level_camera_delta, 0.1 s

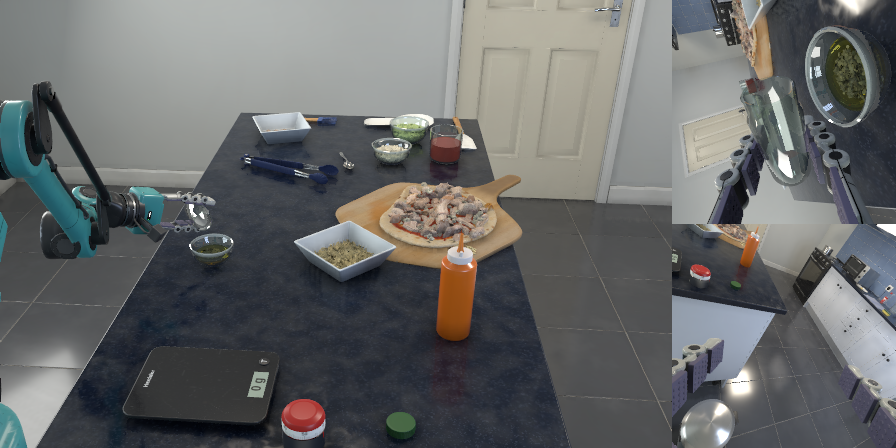R -52 502 269, 58 37 72, 81 -29 -50, 116. L -277 667 1329, 71 34 61, -27 94 -21, 39. Camera 763, 0 46 89, 100 0 0

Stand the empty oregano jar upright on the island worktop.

R500500500500500500500 L499495456467492474461
